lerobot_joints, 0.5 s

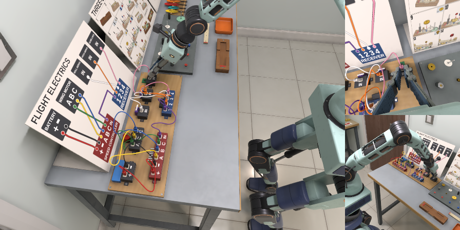R joints 46 48 30 99 -46 9 14, 652 -205 71, 54 -1 -84, -1 -100 1, 11. Torso joints 357. Base. Camera 478 473 764, 8 -57 -82, -99 -13 -1
{"j1.pos": 45.5, "j2.pos": 48.5, "j3.pos": 30.3, "j4.pos": 99.2, "j5.pos": -46.4, "j6.pos": 9.4, "j7.pos": 14.1, "grip.pos": 8, "t1.pos": 357.2, "forward.pos": 0.0, "left.pos": 0.0, "turn_left.pos": 0.0}

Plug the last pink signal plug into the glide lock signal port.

{"j1.pos": 44.8, "j2.pos": 48.2, "j3.pos": 29.3, "j4.pos": 99.8, "j5.pos": -46.4, "j6.pos": 8.6, "j7.pos": 14.6, "grip.pos": 0, "t1.pos": 357.1, "forward.pos": 0.1, "left.pos": 0.0, "turn_left.pos": 0.0}
